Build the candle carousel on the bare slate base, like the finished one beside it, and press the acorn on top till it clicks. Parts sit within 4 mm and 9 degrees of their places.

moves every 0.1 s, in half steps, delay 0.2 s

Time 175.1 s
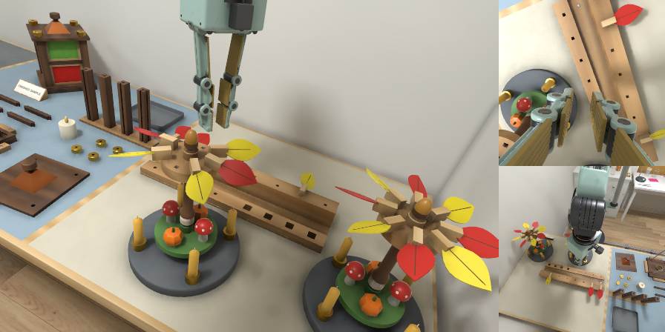C536 R494574398503600494576502565026e454434306

R484532539498424487500
R486532539498426487500
R483532538500426487500
R483532538504424487500
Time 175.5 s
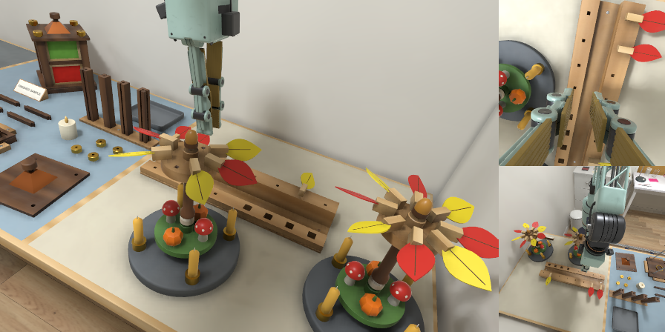C536 R491582407515599494525502597026e448439315

R483532538505424488500
R484530539507424487500
R484532539508424489500
R483532538511424490500
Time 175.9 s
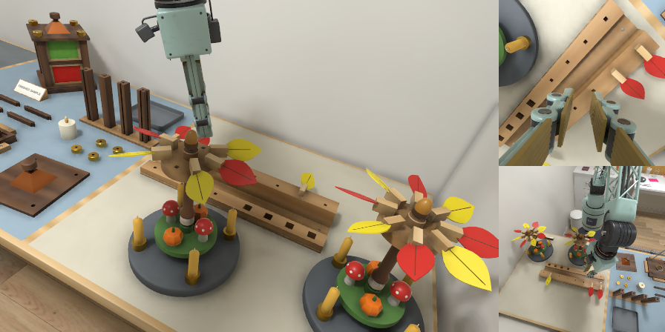C536 R488589415524597505471502596026e443439317

R485530537510428493500
R486528534511434495500
R489522528510444497500
R492518520510456497500
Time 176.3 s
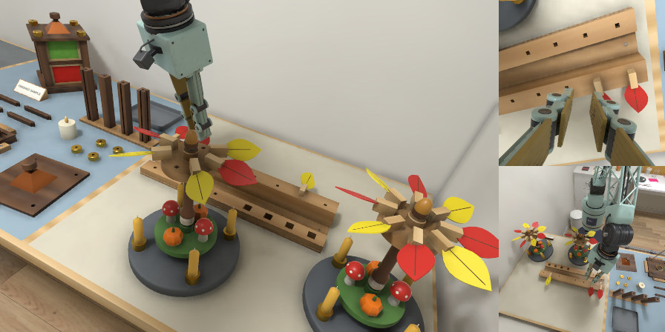C536 R484595422524595520431502572026e443439316

R494510514508470498500
R496508509504482500500
R498504505503490501500
hold
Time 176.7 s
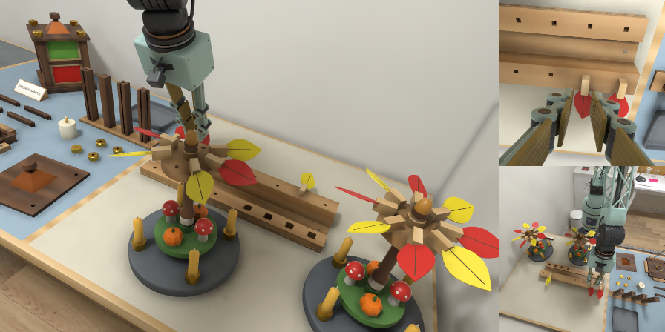C536 R482599427518593533411501545026e445439316

R499500498501500502500
hold
R502500499
hold
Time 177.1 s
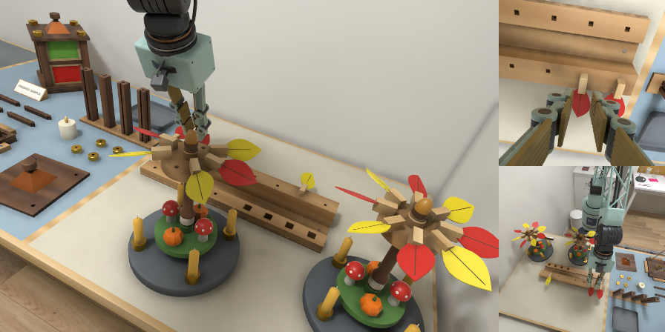C536 R482599427516593534409500542026e446439316

R502506499
R502516499
R502526499
R500532500
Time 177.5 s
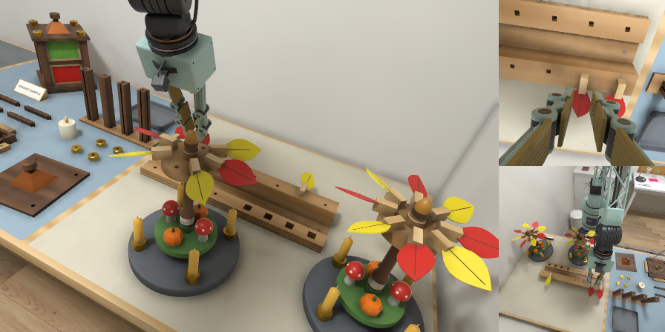C536 R482600427516593534409500542026e446440317

R500526500
R500518500500500500474
R500508500
hold
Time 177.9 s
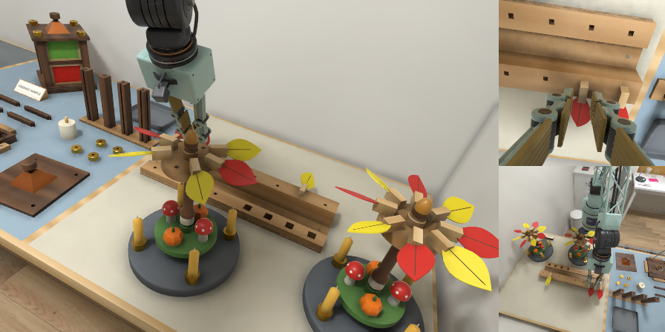C536 R482605427516593534409500542026e447442320

hold
hold
hold
R500498500
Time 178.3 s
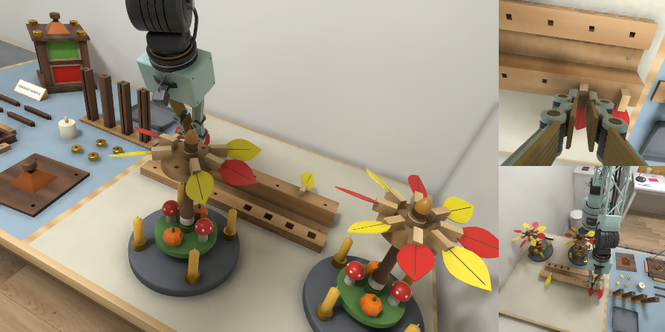C536 R482606427516593534409500542011e447443320

R500488500
R500476500
R500460500
R499450498
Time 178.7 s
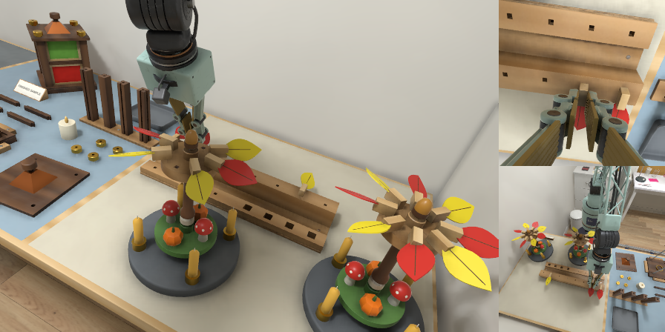C536 R482605427516593534409500542011e447442319

R500448491498510501500
R498454483498522501500
R496460475500532500500
R494462467499540498500
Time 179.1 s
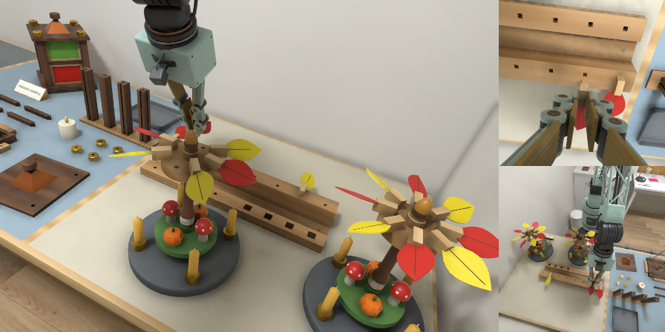C536 R482595426517593533411499546011e445438314

R494466462499546498500
R492462457497552499500
R492458453497558499500
R490452449497564499500
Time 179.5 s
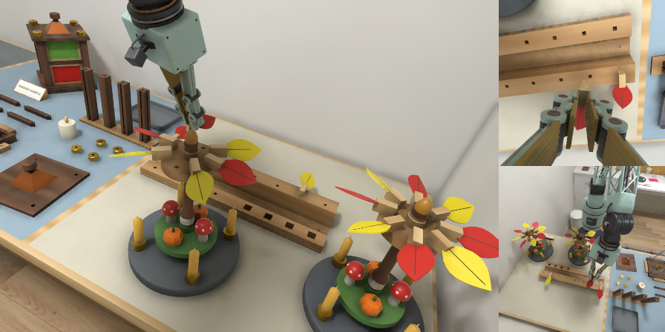C536 R481587419526593528428499570011e440433309

R489450443497570499500
R489446438496576500500
R490442436496578500500
R490444436494580501500
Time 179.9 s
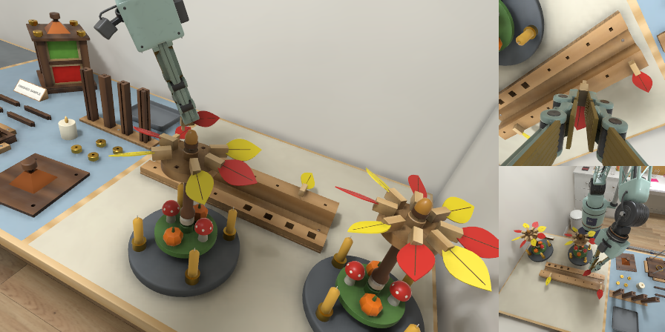C536 R479576406536593512474498597011e433428302

R487444435494580501500
R485442436495580498500
R487442435496580500500
R487444435494580501500
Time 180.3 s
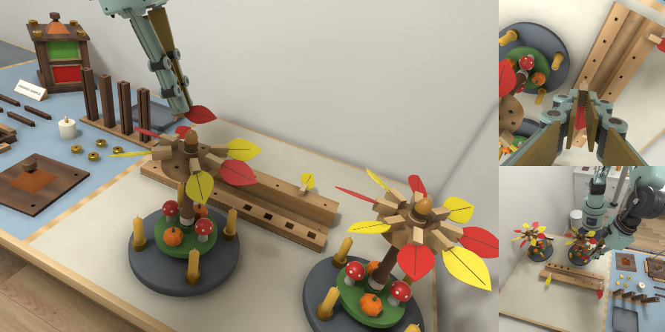C536 R477564393536593491529498596011e431426300

R488444437495580503500
R488446437495580503500
R489448434494580501500
R496460435495580503500
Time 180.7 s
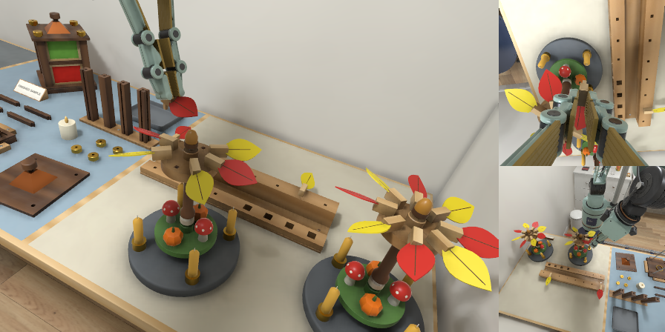C536 R474552380525593474576498565011e433424296

R504476437495578503500
R515496436496578502500
R524514436496580502500
R530524440496576502500
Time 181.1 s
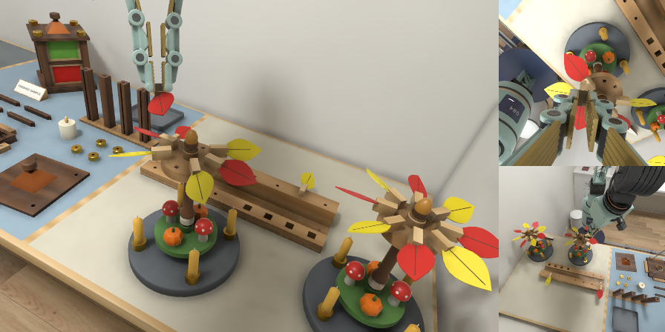C536 R475546367507593464599499516011e440423292

R531528446499568503500
R527526455499556503500
R521522462500546500500
R516516474499534498500
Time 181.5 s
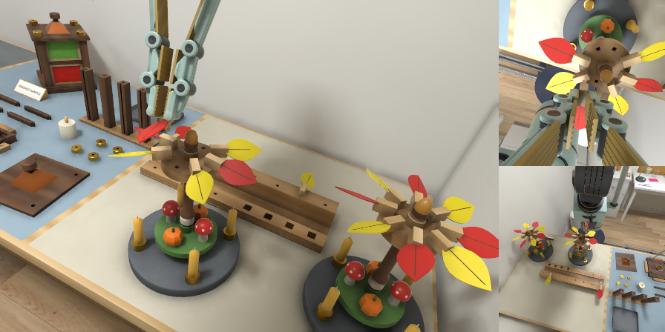C536 R481551355487593465594501467011e449422288

R511510481499522498500
R507504492499510498500
R503502496
hold
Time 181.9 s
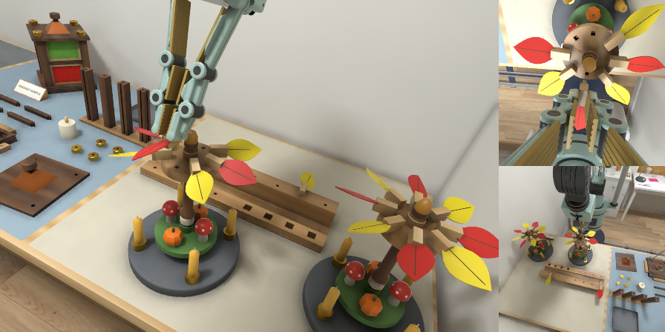C536 R483554351481593468587500450011e452422285

R500500500500500500500
hold
R500506500
R499518498502498499500
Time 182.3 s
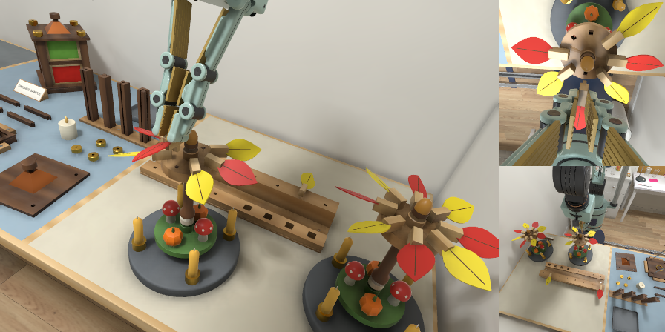C536 R483554351481593467587500450011e452422285

R499528498502496499500
R499532498504496498500
R500530500
R501522497502498499500
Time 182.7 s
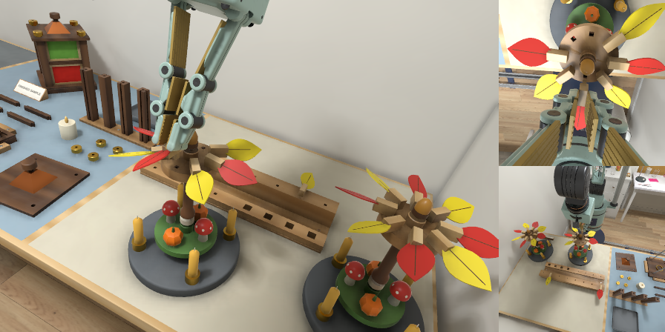C536 R483558351482593468587500451011e453422286

R502514499
hold
hold
hold
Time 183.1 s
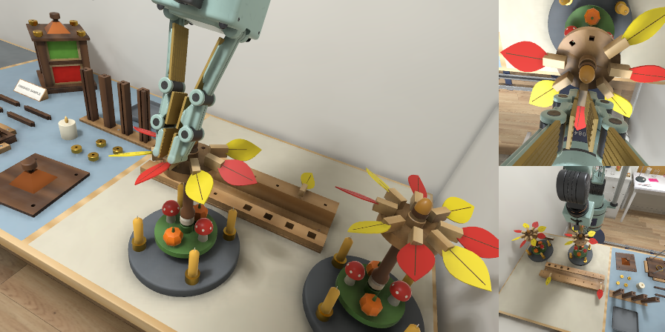C536 R483562351482593468588500452011e453423287

R500504500
R498510501
R499512503500504500500
R499508503500506500510
R500502500500504500508
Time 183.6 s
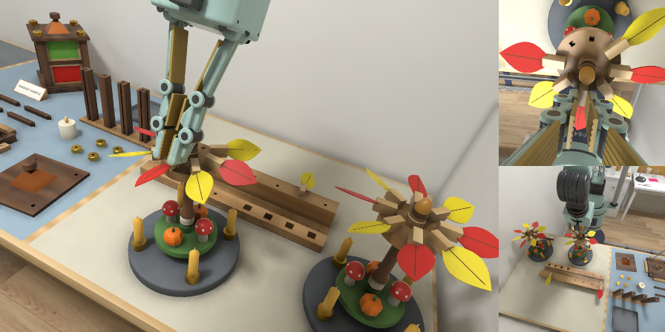C536 R483563351482593468588500452011e453423287

hold
hold
R500498500
R500488500
